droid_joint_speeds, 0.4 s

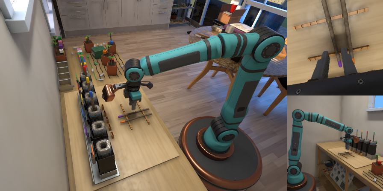R joints -1 3 107 0 70 -19, 675 12 858, 0 0 -100, -35 94 0, 26. Camera 696 626 1490, -9 -74 -67, -100 5 8

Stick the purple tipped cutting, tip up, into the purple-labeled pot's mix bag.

[0.00, 0.07, 0.15, 0.00, -0.22, 0.00, 0.77]
